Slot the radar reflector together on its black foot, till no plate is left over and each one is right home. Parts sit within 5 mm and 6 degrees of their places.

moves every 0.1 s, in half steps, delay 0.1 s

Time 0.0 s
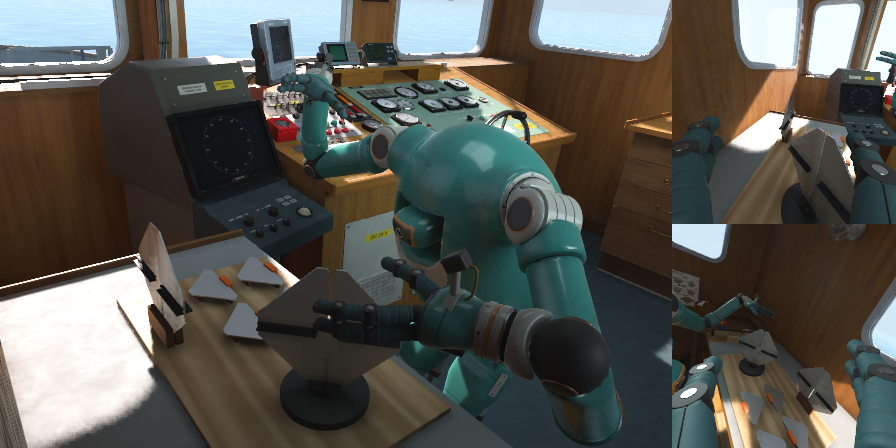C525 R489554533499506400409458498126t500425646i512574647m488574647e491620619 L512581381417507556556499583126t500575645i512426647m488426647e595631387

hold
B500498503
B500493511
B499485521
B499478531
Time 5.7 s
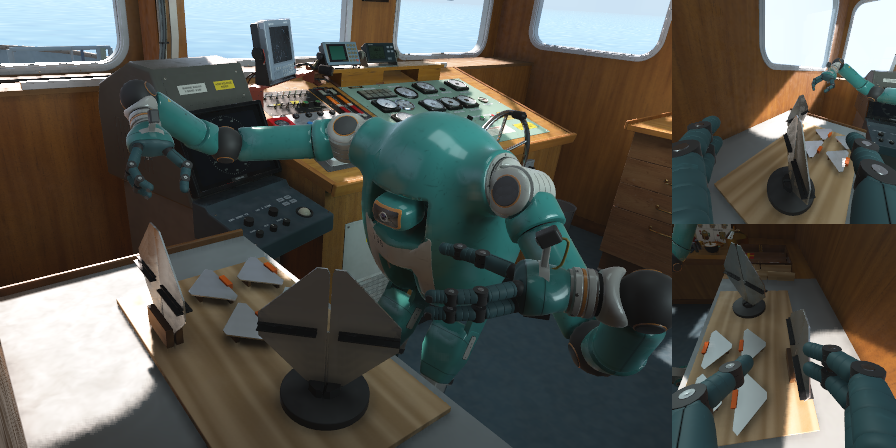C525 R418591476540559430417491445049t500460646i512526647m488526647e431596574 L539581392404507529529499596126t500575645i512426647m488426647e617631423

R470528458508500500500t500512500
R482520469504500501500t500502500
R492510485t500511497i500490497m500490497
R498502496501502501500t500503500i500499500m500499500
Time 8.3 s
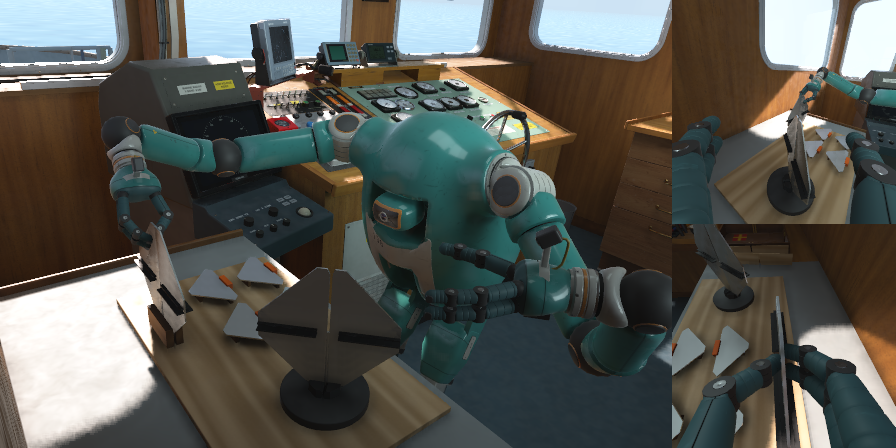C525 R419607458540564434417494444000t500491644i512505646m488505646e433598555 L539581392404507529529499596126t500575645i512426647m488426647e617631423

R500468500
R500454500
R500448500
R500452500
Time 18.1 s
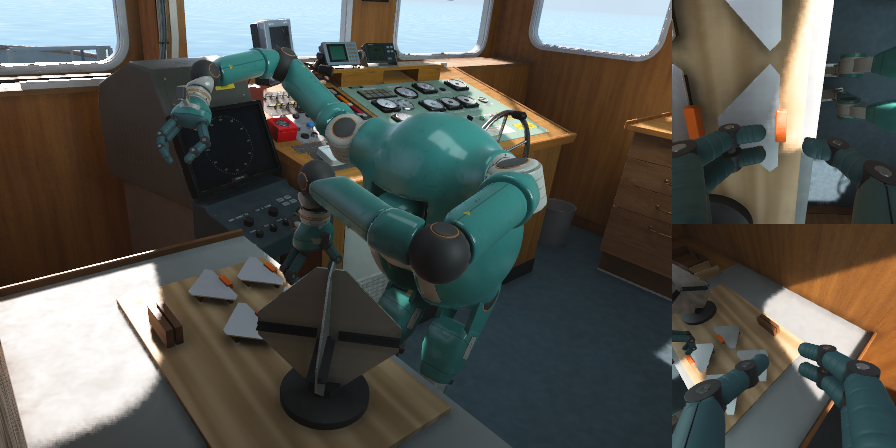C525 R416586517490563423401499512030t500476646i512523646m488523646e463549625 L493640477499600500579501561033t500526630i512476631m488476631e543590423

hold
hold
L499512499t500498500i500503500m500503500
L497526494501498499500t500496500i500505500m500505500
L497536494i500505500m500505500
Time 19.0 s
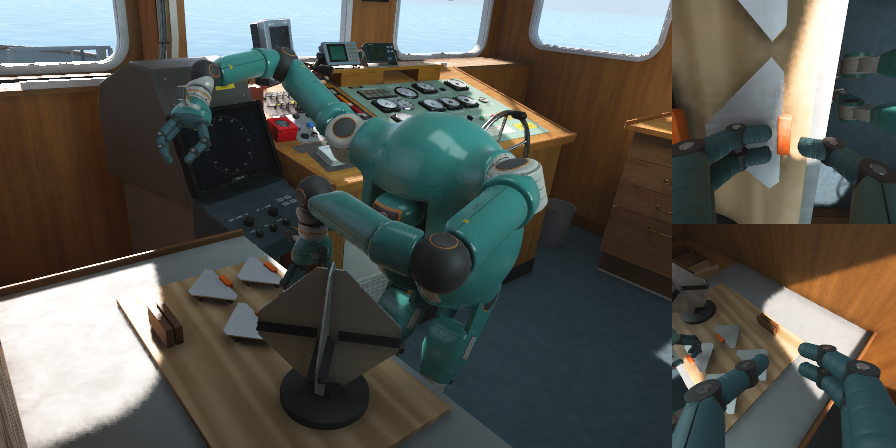C525 R416586517490563423401499513030t500476646i512523646m488523646e463549625 L493648476500600501579500562022t500521630i512482631m488482631e544595422

Lt500496500i500505500m500505500
Lt500496500i500505500m500505500
Lt500496500i500505500m500505500
Lt500496500i500505500m500505500
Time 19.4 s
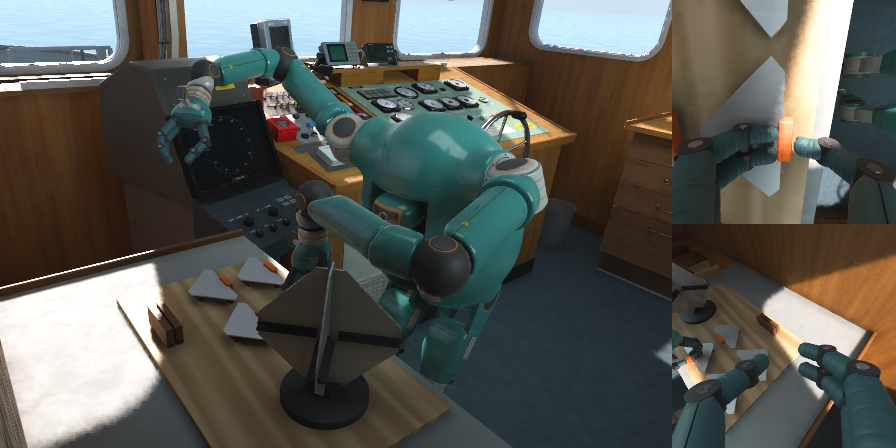C525 R416586517490563423401499513030t500476646i512523646m488523646e463549625 L493650476499600501579500562013t500517630i512487631m488487631e545596422

Lt500500499i500501500m500501500
Lt500496497i500503498m500503498
Lt500496497i500503498m500503498
Lt500495497i500504498m500504498
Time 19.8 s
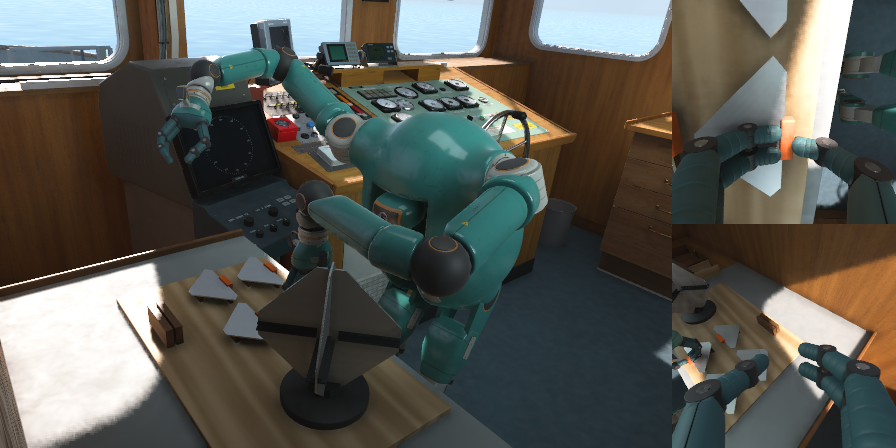C525 R416586517490563423401499513030t500476646i512523646m488523646e463549625 L493650476499600501579500562009t500516630i512490631m488490631e545596422

L500498500t500494497
L500486500i500505498m500505498
L500472500t500493497
L508456497t500493496i500506497m500506497
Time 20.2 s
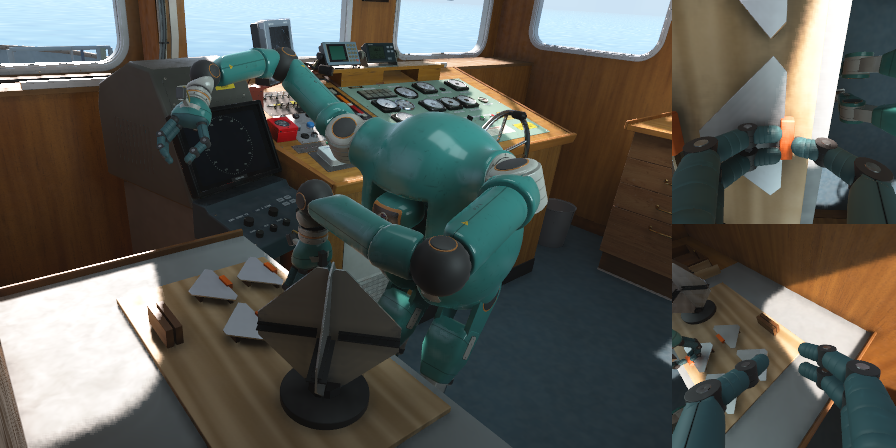C525 R416586517490563423401499513030t500476646i512523646m488523646e463549625 L493649476499600501579500562008t500515630i512490631m488490631e544595422

L520442491500500503500
L541424483500500508500t500492495i500507496m500507496
L560410477499500513500
L575408469499500510500
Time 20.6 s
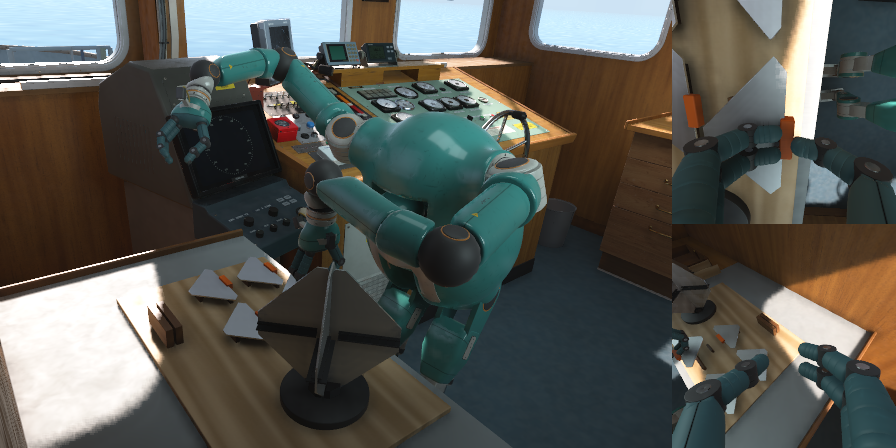C525 R416586517490563423401499512030t500476646i512523646m488523646e463549625 L497636474496600501579502562008t500515630i512490631m488490631e548588419

L584414463500500506500
L588424453500500500500
L589434443500500494500
L580452430500500492500
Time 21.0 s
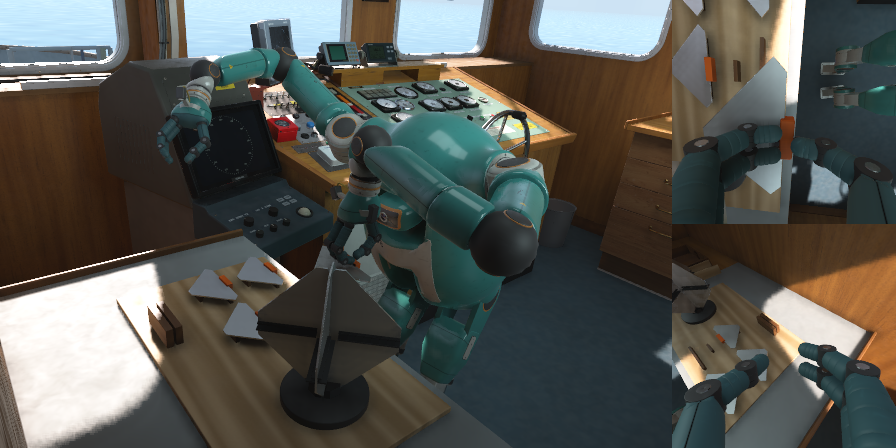C525 R416586517490563423401499512030t500476646i512523646m488523646e463549625 L515618467490600500578508562008t500515630i512490631m488490631e565578411

L565472416501500490500e611480481
L544492401501500490500e607476491
L521506393501500490500e586488496
L497516404e548504498
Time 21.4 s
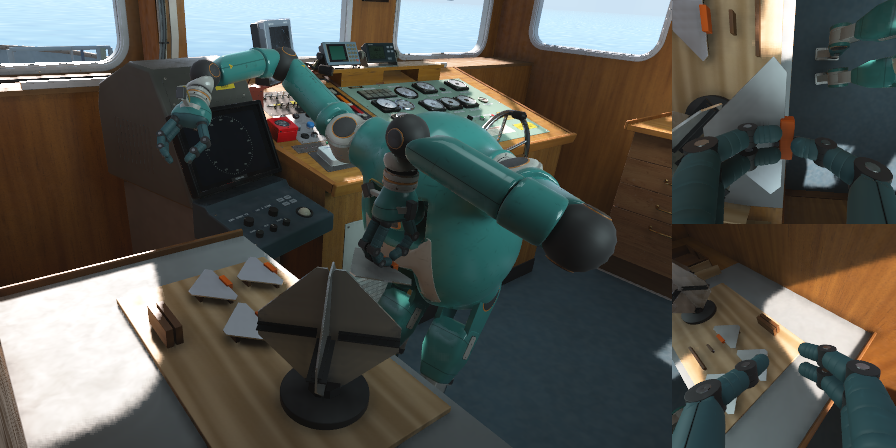C525 R416586517490563423401499512030t500476646i512523646m488523646e463549625 L529611449496600500579503562008t500515630i512490631m488490631e589572406

L482520423500500497500e514512500
L477518448499500499500e499510499
L482512472499500499500
L488506486
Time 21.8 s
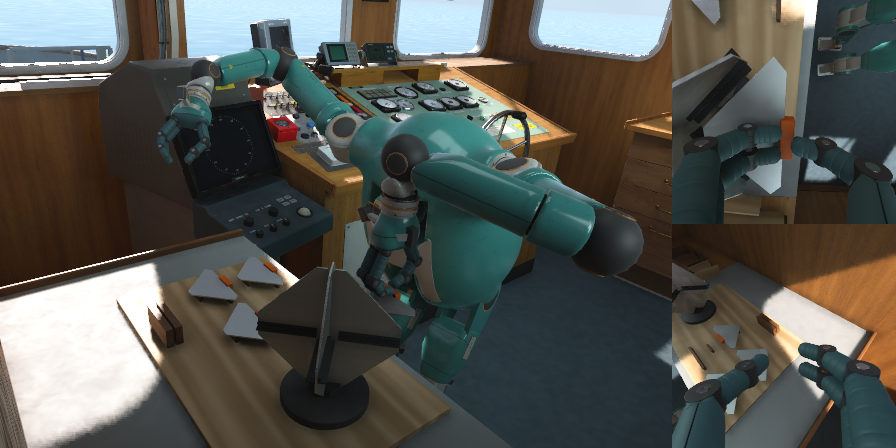C525 R416586517490563423401499513030t500476646i512523646m488523646e463549625 L527614432499600501579500562008t500515630i512490631m488490631e595574406

L493504493
L496502496
L499500499
hold
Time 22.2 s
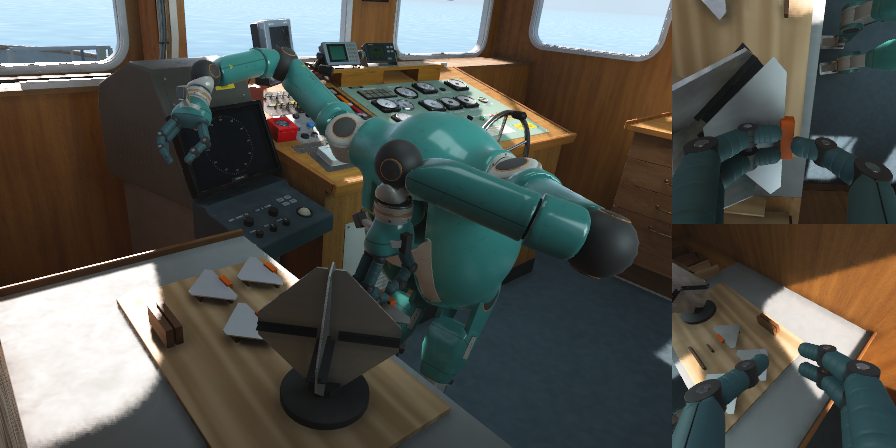C525 R416586517490563423401499513030t500476646i512523646m488523646e463549625 L525615430500600501579500562008t500515630i512490631m488490631e594575406

hold
L494510495
L490522490500502500500
L490524493
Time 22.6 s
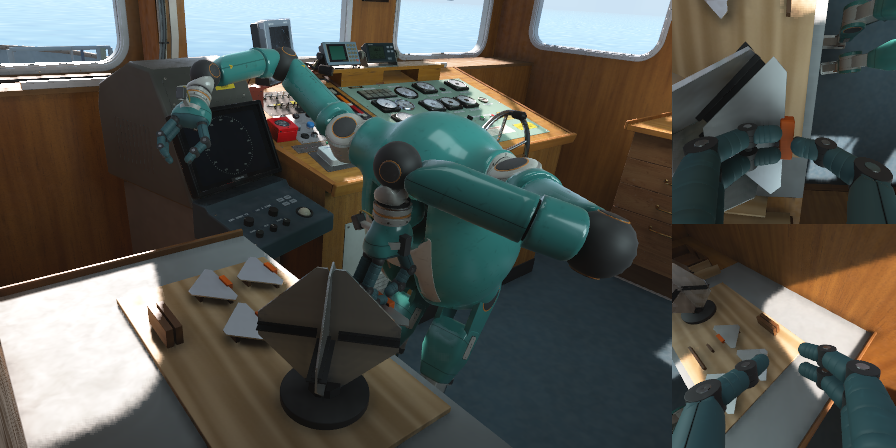C525 R416586517490563423401499513030t500476646i512523646m488523646e463549625 L524617429499600501579500562008t500515630i512490631m488490631e594575406

L494520497
hold
hold
L500500500
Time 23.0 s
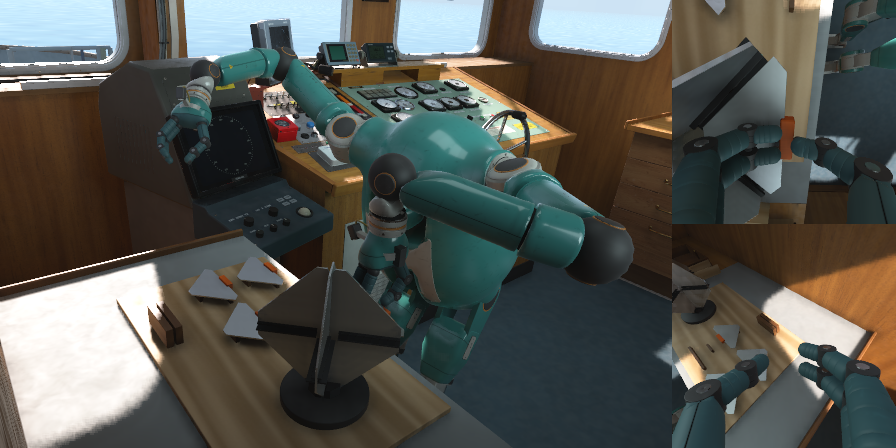C525 R416586517490563423401499513030t500476646i512523646m488523646e463549625 L523620429500600501579500561008t500515630i512490631m488490631e593577406

hold
Lt500494497i500506497m500506497
Lt500498499i500502499m500502499
L499502499499500501500t500501500i500499500m500499500
L499504499493500507500t500502500i500497500m500497500
L500504500489500514500t500504500i500496500m500496500
L503504503486498517500t500505500i500495500m500495500
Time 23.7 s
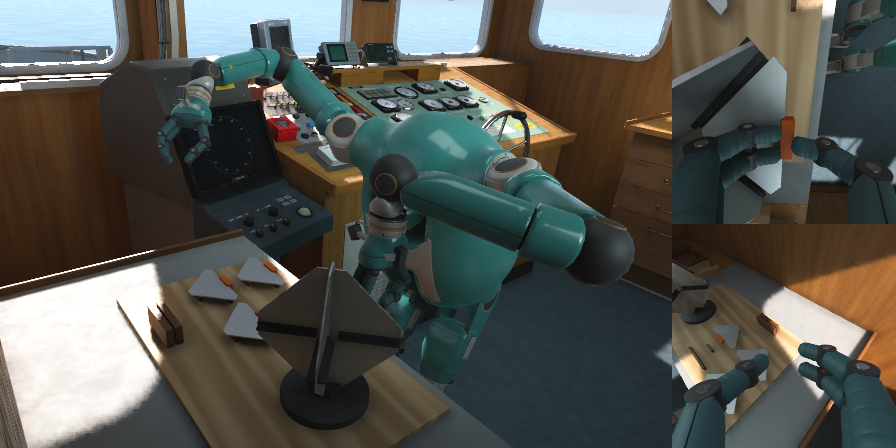C525 R416586517490563423401499513030t500476646i512523646m488523646e463549625 L523621428497600499579503561009t500516630i512490631m488490631e593577406

L500506503485498519500i500494500m500494500
L493504496491500513500t500500499i500496500m500496500
L487502491495500506500
L484500488t500498500
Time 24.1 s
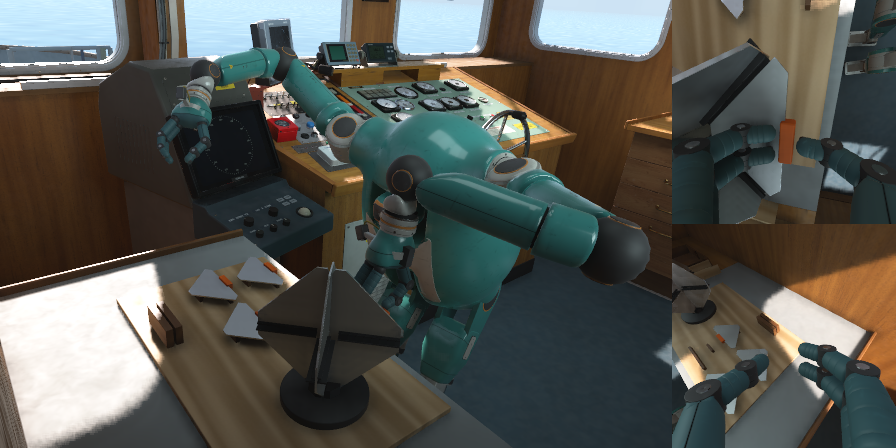C525 R416586517490563423401499512030t500476646i512523646m488523646e463549625 L523622428486598489577518561019t500520630i512484631m488484631e598577406

L486500489
hold
hold
hold
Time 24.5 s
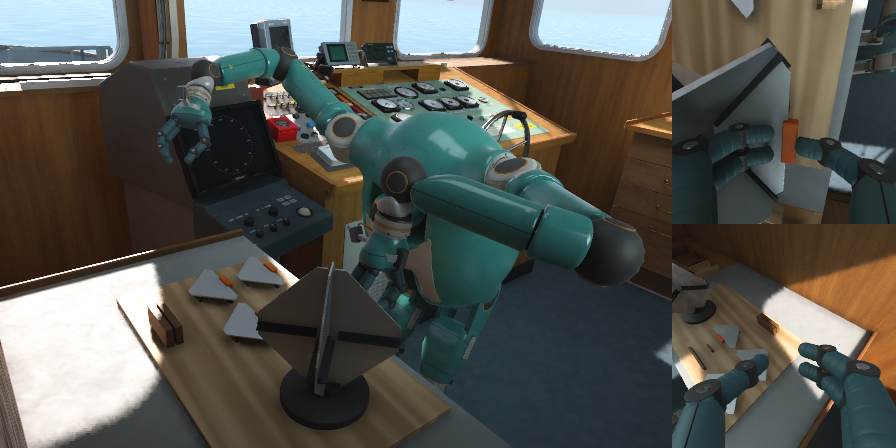C525 R416586517490563423401499513030t500476646i512523646m488523646e463549625 L520622426485598488577519561019t500519630i512483631m488483631e596578406

L509488505501500499500t500507500i500492500m500492500
L517472514t500509500
L525454523t500507499
L528442532i500497499
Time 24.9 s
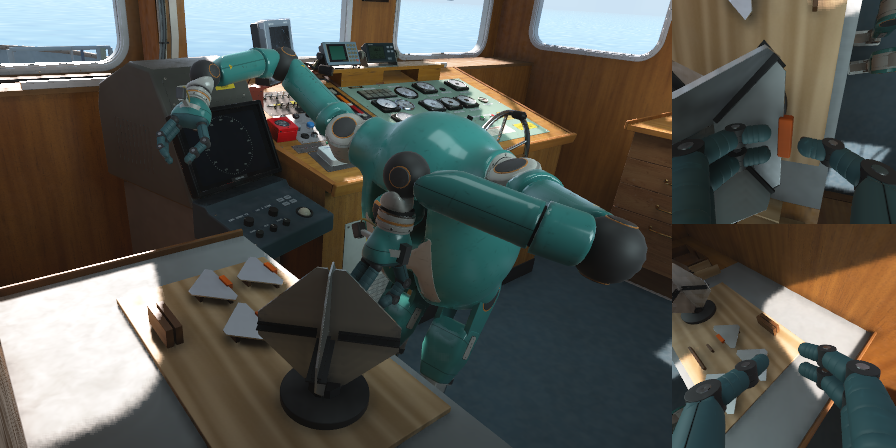C525 R416586517490563423401499512030t500476646i512523646m488523646e463549625 L522618428485598489577519561031t500525630i512477631m488477631e598575406

L518446542501500499500t500500499
L503456552503500497500t500499500
L479472560503500494500
L455488562503500494500e412486506
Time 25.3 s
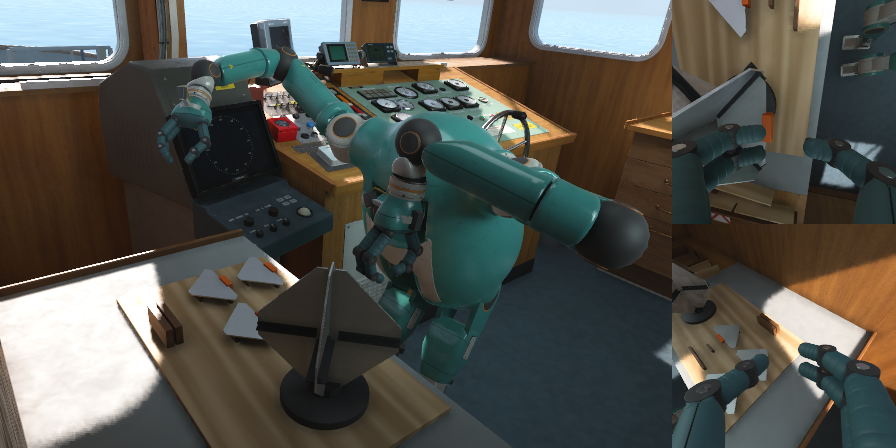C525 R416586517490563423401499513030t500476646i512523646m488523646e463549625 L525607438486598489577517561034t500526629i512475630m488475631e591570407

L427508557505500494500e401478514
L405524551505500494500e389492522
L397540543505500494500e388514526
L396550534505500494500
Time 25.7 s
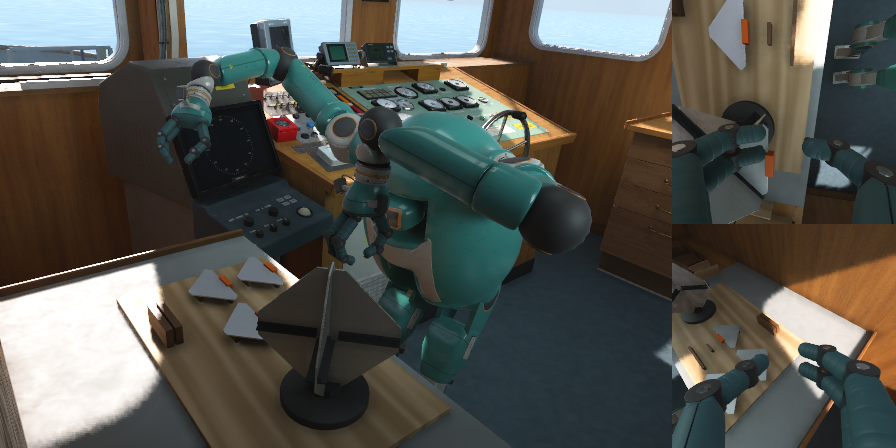C525 R416586517490563423401499513030t500476646i512523646m488523646e463549625 L511609449491599492578512561033t500526629i512475630m488475631e574568409

L398562527505500494500
L400568524505502494500
L404572520505502494500
L413574517504500496500
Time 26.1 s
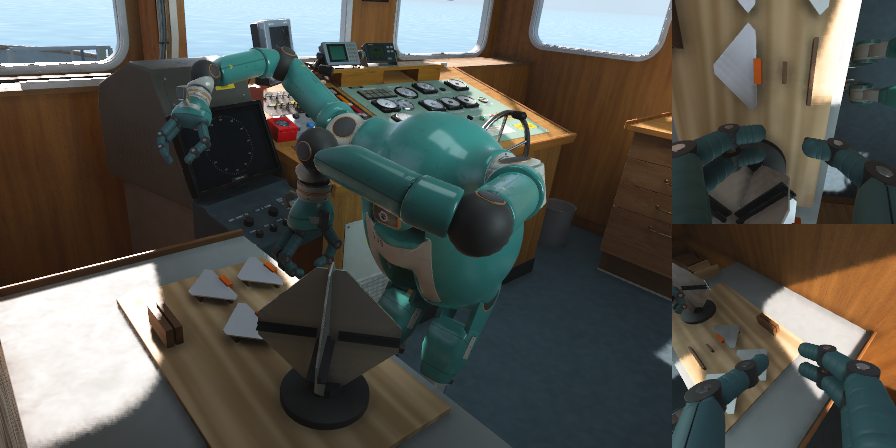C525 R416586517490563423401499513030t500476646i512523646m488523646e463549625 L489621455497600497579505561033t500525629i512475630m488475631e552575417

L428568512
L445558509503500500500
L465544505
L479532502
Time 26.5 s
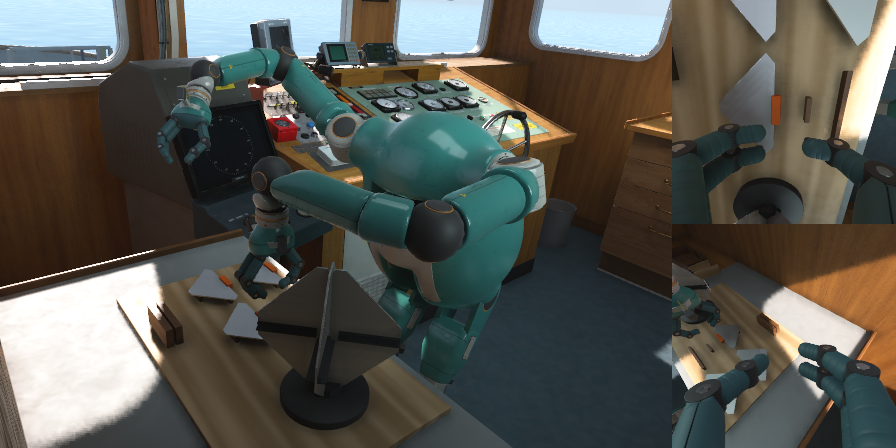C525 R416586517490563423401499513030t500476646i512523646m488523646e463549625 L473635459500600499579500562033t500525629i512475630m488475631e540583426

L489518500
hold
L500500500
hold
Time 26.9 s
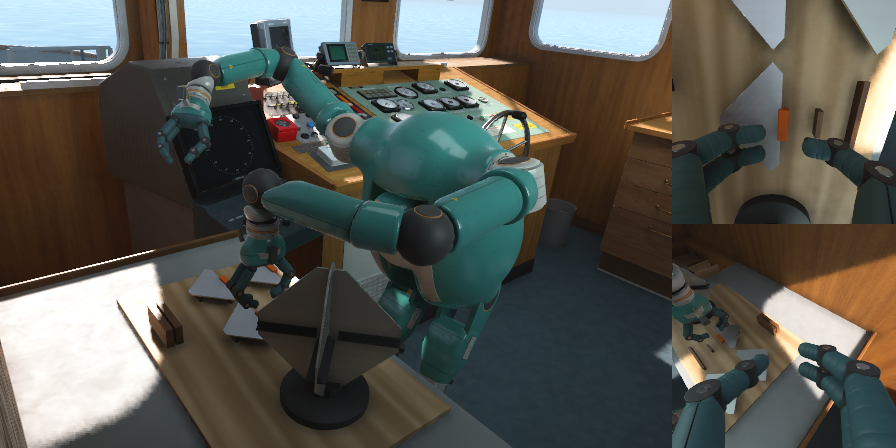C525 R416586517490563423401499513030t500476646i512523646m488523646e463549625 L470640459499600500579501562033t500525629i512475630m488475631e538585427

L500502500t500496500i500504500m500505499
L499514499t500495500i500505500m500506499
L499528499501500499500
L499534499503500500500t500497500i500505500m500505500
L500534500i500505500m500505500
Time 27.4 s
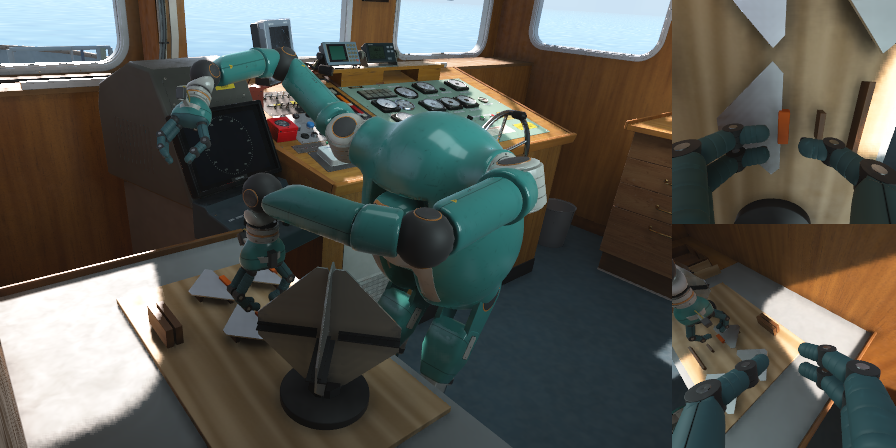C525 R416586517490563423401499513030t500476646i512523646m488523646e463549625 L470643459500600500579500562024t500521629i512480630m488480630e538588427

L501530499t500498500m500505500
L500524500t500497500i500505500m500505500
L500514500t500496500i500505500m500505500
Lt500496500i500505500m500505500
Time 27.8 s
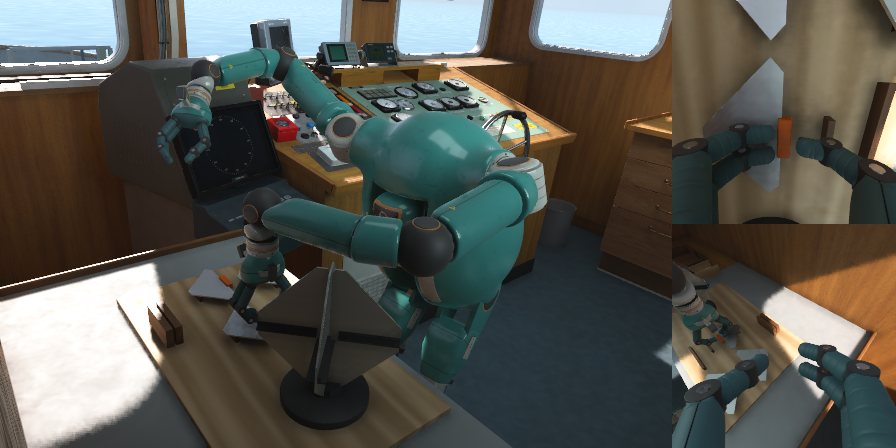C525 R416586517490563423401499512030t500476646i512523646m488523646e463549625 L470649458499600501579500562017t500519629i512484630m488485630e538590427

Lt500496500i500505500m500505500
Lt500496500i500505500m500505500
Lt500501500i500505500m500499500
Lt500500499i500500499m500501499
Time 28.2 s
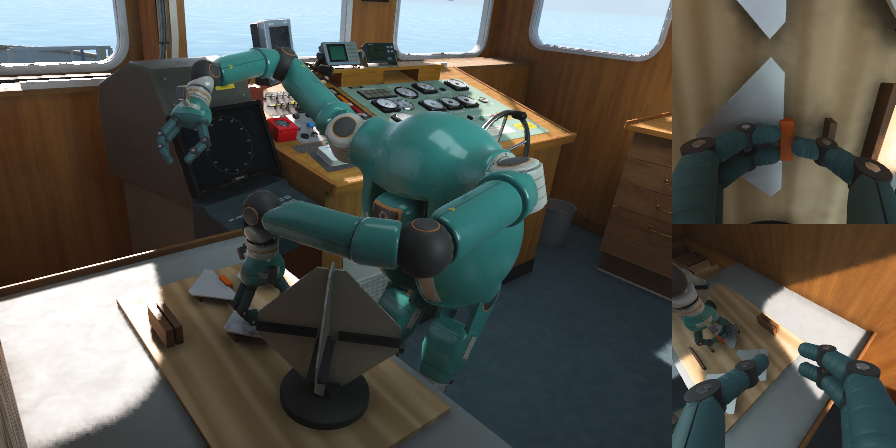C525 R416586517490563423401499513030t500476646i512523646m488523646e463549625 L470650459499600501579500562009t500515630i512489631m488490631e538591427

Lt500496497i500501498m500502498
Lt500493496i500503498m500505498
Lt500492496i500505498m500506497
L500498500
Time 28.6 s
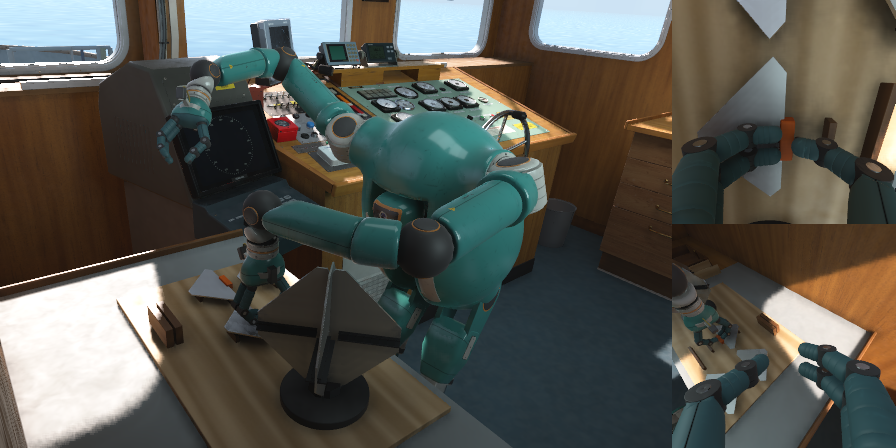C525 R416586517490563423401499513030t500476646i512523646m488523646e463549625 L470649459499600501579500562008t500515629i512490630m488490630e538591427

L500488500t500491496m500507497
L499474499500498500500t500491495i500506497
L500464497500488500500
L501460496500478500500
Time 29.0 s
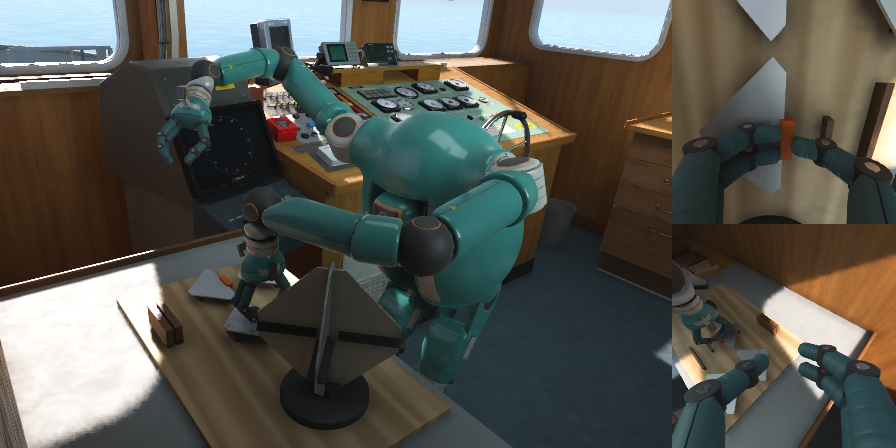C525 R416586517490563423401499512030t500476646i512523646m488523646e463549625 L470647458499600501578500562008t500515630i512490631m488490631e538589427

L504452493500464500500
L507448490500452500500
L508448486500446500500
L509452481500444500500
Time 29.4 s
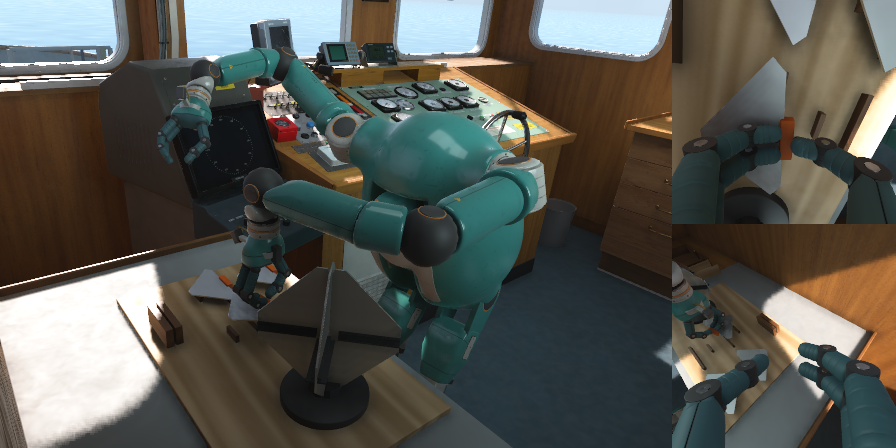C525 R416586517490563423401499512030t500476646i512523646m488523646e463549625 L471637457499600501560500580008t500515630i512490631m488490631e539584426

L511456480500442500500
L512456478500442500500
L512460478500444500500
L512462476500444500500
